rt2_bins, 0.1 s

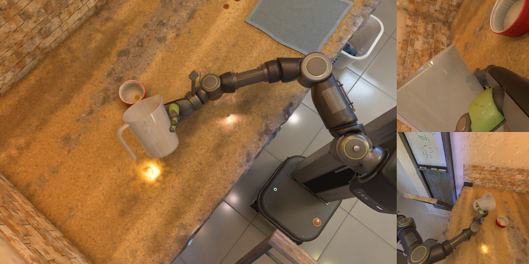R 375 -629 115, 93 27 26, 37 -75 -55, 83, tips 16 -10 110, 25 106 107, 6 105 113, -12 103 109, -29 96 92. Camera 506 -355 969, -23 -19 -96, -64 77 0

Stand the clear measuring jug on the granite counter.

0 129 138 128 115 132 134 0 128 128 128 128 128 128 128 128 128 128 128 128 128 128 128
